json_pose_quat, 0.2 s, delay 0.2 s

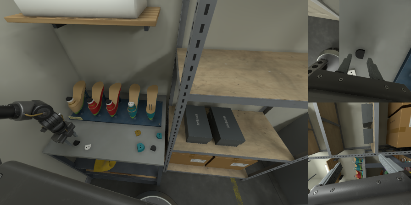R 75 -215 -26, 99 9 10, 11 -11 -99, 110. L 332 590 53, 0 0 -100, 100 5 0, 46. Base. Camera 128 19 744, 67 16 -73, 23 -97 0
{"right": {"position": [0.075, -0.215, -0.026], "rotation": [0.517, -0.522, 0.419, -0.533], "gripper": 0.110}, "left": {"position": [0.332, 0.590, 0.053], "rotation": [0.001, -0.688, -0.726, 0.001], "gripper": 0.046}, "base": [0.000, 0.000, 0.000]}

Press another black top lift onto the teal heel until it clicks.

{"left": {"position": [0.332, 0.589, 0.042], "rotation": [0.001, -0.691, -0.723, 0.000]}}
